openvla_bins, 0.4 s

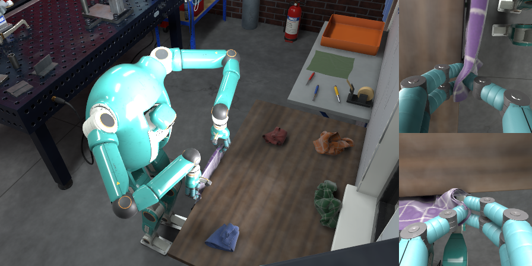R -20 261 1482, 5 72 70, -45 64 -62, 0, tips 0 -6 142, 12 6 145, -12 5 144. L 100 73 1665, 4 71 70, -90 -27 33, 0, tips 0 5 142, 12 -8 145, -12 -8 145. Base. Camera 2078, -4 -71 -70

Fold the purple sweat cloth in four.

131 130 128 128 128 128 0 128 128 128 128 128 128 128 128 128 131 131 128 128 128 128 0 128 128 128 128 128 128 128 128 128 128 128 128
